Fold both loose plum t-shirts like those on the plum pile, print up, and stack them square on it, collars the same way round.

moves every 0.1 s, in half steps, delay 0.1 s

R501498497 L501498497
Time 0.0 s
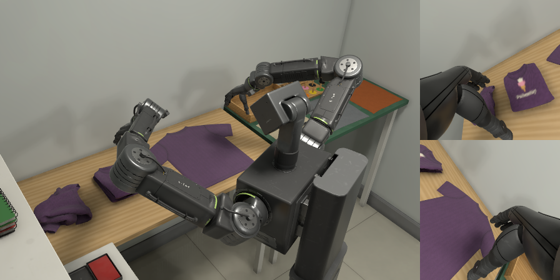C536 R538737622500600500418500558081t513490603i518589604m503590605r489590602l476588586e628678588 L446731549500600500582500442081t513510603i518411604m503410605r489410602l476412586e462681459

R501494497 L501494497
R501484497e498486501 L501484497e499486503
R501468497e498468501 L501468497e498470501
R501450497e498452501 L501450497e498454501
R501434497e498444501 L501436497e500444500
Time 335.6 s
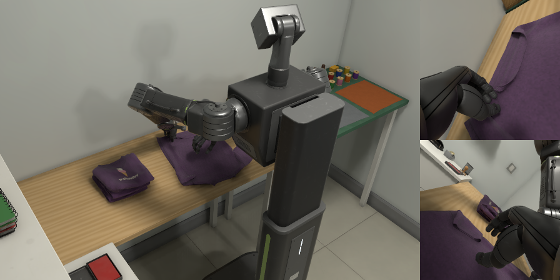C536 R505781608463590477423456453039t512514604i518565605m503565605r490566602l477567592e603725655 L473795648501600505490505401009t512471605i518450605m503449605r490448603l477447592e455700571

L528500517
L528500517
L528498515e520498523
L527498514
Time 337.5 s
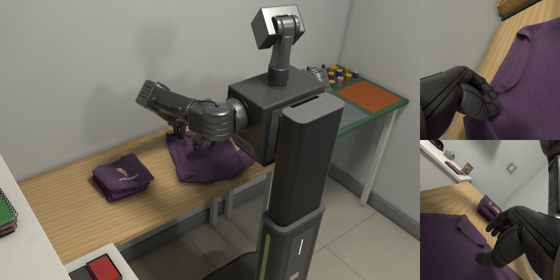C536 R505781608463590477423456453039t512514604i518565605m503565605r490566602l477567592e603725655 L482795654501600505490505401009t512471605i518450605m503449605r490448603l477447592e461700578

L490500485
L490500485498496501500
L491500486
L489498487500496500500
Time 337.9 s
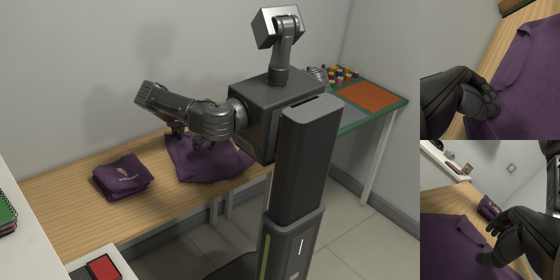C536 R505781608463590477423456453039t512514604i518565605m503565605r490566602l477567592e603725655 L481795652500600504491504400009t512471605i518450605m503449605r490448603l477447592e460700576

L489498487500496500500
L489498486500494500500
L489498487500494500500
L489498487500494500500
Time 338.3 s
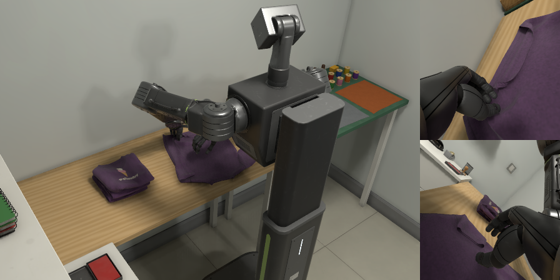C536 R505781608463590477423456453039t512514604i518565605m503565605r490566602l477567592e603725655 L479795650500600504494504400009t512471605i518450605m503449605r490448603l477447592e458700575

L489500487
L489500486500494500500
L489500486
L489498486500494500500
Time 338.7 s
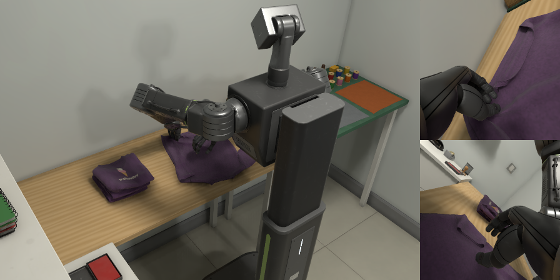C536 R505781608463590477423456453039t512514604i518565605m503565605r490566602l477567592e603725655 L477795648500600504497504400009t512471605i518450605m503449605r490448603l477447592e457701573

L489498487
L491498486500494500500
L491500486
L489500487500494500500
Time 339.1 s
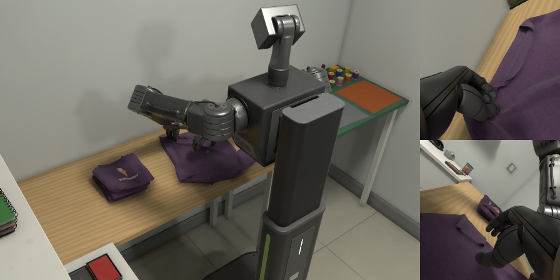C536 R505781608463590477423456453039t512514604i518565605m503565605r490566602l477567592e603725655 L475795647500600504500504400009t512471605i518450605m503449605r490448603l477447592e455701571

L489498487500494500500
L489498487500494500500
L491498486
L491500486500496500500
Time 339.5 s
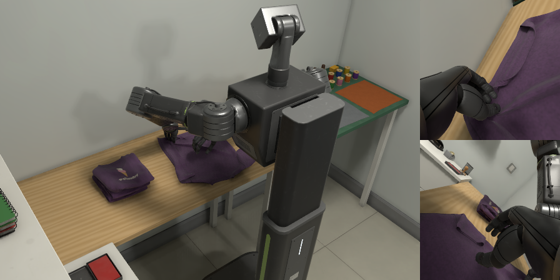C536 R505781608463590477423456453039t512514604i518565605m503565605r490566602l477567592e603725655 L473795645500600504503504400009t512471605i518450605m503449605r490448603l477447592e454701569

L490500485500494500500
L489498487
L489498487500494500500
L489498487
